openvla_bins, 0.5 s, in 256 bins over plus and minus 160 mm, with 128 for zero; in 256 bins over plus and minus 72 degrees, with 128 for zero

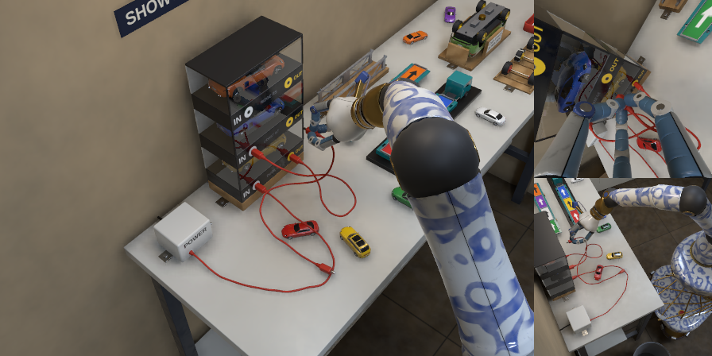R 101 -99 1154, -50 13 86, 55 81 20, 3, tips 0 -5 143, 11 4 146, -12 4 146. Base. Camera 955, -6 -68 -73

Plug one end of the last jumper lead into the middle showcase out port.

117 123 138 128 130 130 11 128 128 128 127 128 128 128 128 128 128 128 128
